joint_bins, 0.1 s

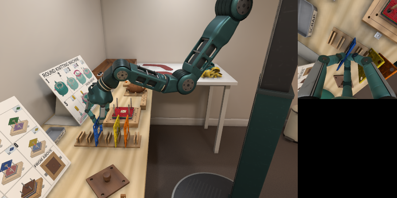R joints -49 28 86 -17 -67 -159, 469 389 103, 15 8 -99, -87 -46 -17, 1, tips 0 -14 152, 6 3 152, -6 3 152. Torso joints 695. Base. Camera -50 853 503, 47 -78 -41, -86 -51 -1

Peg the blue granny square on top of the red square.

128 130 133 129 122 126 73 128 128 128 128 128 128 128 128 128 128 128 128 128
